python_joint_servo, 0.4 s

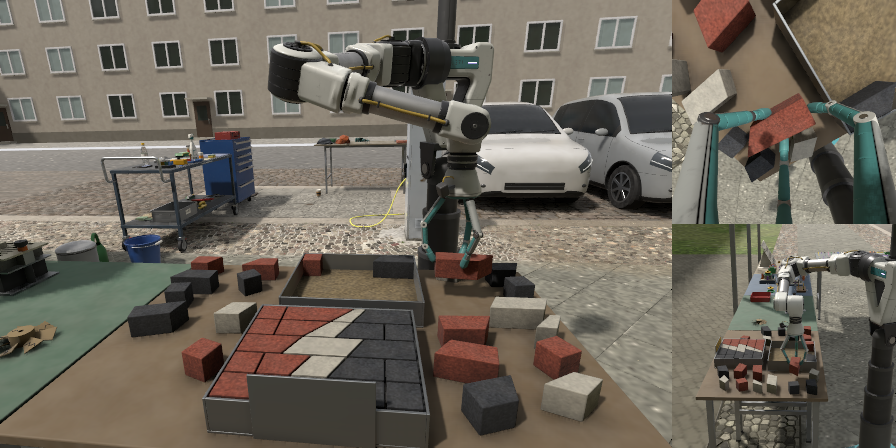R joints 80 58 -103 119 -107 74 63, 368 -195 92, 1 0 -100, -100 -2 -1, 57, tips 0 -29 198, 39 23 199, -27 16 199. Torso joints 473. Base. Camera 1026 -657 404, -92 26 -28, 28 96 -2
arm.servo_j([1.390, 1.005, -1.798, 2.078, -1.865, 1.293, 1.106])
arm.gripper.move(0.057)
arm.move_thumb(0.000, -0.029, 0.198)
arm.move_index(0.039, 0.023, 0.199)
arm.move_middle(-0.027, 0.016, 0.199)
torso.move(0.473)
base.move(0.000, 0.000, 0.000)

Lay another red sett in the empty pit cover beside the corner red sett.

arm.servo_j([1.441, 1.314, -1.832, 2.250, -1.859, 1.292, 0.925])
arm.gripper.move(0.042)
arm.move_thumb(0.000, 0.003, 0.187)
arm.move_index(0.001, 0.001, 0.188)
arm.move_middle(0.012, -0.013, 0.181)
